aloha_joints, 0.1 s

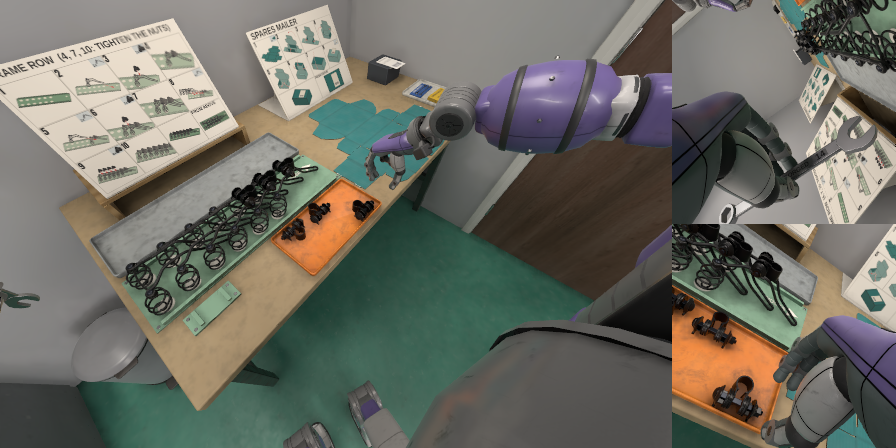R joints 99 85 -97 112 73 -40 18, 446 -349 142, -7 1 -100, 96 28 -6, 39, tips 15 20 125, 24 73 125, 7 74 125, -10 41 66. L joints -4 60 12 107 -19 29 -14, 494 343 240, 100 0 0, 0 100 1, 7, tips 14 -37 125, 22 -59 126, 4 -60 126, -10 -41 66. Torso joints 463. Base. Head -30 55. Camera 134 -36 560, 50 -29 -82, -50 -87 0
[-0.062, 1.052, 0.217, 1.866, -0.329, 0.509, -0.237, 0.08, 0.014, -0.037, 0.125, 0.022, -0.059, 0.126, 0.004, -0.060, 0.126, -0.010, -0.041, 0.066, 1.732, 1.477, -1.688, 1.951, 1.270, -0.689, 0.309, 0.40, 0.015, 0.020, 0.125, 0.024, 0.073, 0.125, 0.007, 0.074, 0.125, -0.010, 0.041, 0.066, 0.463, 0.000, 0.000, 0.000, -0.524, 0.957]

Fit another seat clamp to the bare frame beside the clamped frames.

[-0.062, 1.052, 0.218, 1.866, -0.329, 0.509, -0.237, 0.00, 0.015, -0.054, 0.119, 0.021, -0.051, 0.123, 0.004, -0.052, 0.122, -0.010, -0.041, 0.065, 1.722, 1.431, -1.665, 1.836, 1.616, -0.674, -0.230, 0.40, 0.015, 0.020, 0.124, 0.024, 0.073, 0.125, 0.007, 0.074, 0.125, -0.010, 0.041, 0.066, 0.463, 0.000, 0.000, 0.000, -0.524, 0.957]
